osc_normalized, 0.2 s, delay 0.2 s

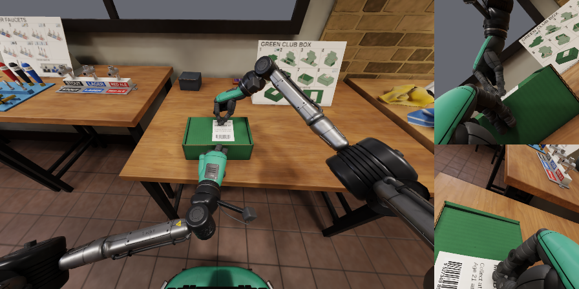R 614 -18 96, -17 12 -98, 35 94 5, 0, tips 16 46 123, 25 52 126, 5 46 121, -10 43 56, -22 41 51. L 478 -13 42, 72 -10 -69, -68 11 -72, 23, tips 15 -27 125, 24 -66 125, 6 -65 124, -10 -40 66, -22 -39 59. Base. Head 0 34. Camera 180 0 434, 68 0 -73, 0 -100 0

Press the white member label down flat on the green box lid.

[-0.096, 0.000, 0.004, 0.000, 0.000, 0.000, 1.00, 0.000, 0.000, 0.000, 0.000, 0.000, 0.000, 0.000, 0.000, 0.000, 0.000, 0.000, 0.000, 0.000, 0.000, 0.000, 0.000, 0.000, 0.000, 0.000, 0.000, 0.000, 0.48, 0.000, 0.000, 0.000, 0.000, 0.000, 0.000, 0.001, -0.007, -0.001, 0.000, 0.000, 0.000, 0.000, 0.000, 0.000, 0.000, 0.000, 0.000, 0.000, 0.000]
